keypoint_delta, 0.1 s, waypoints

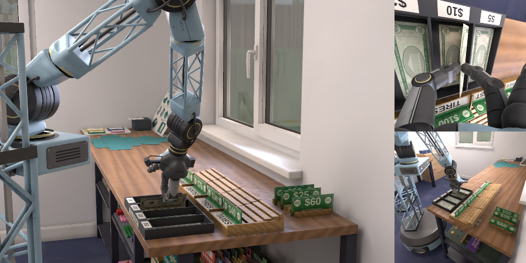R -103 477 1704, -23 90 36, -27 -42 87, 0, tips 0 -12 175, 30 125 157, 0 11 177, -30 125 157. Base. Camera 539, 0 15 99, 100 0 0

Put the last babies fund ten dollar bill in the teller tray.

R500500500505506488496493515t500490501i500500501m500508501 B500500500
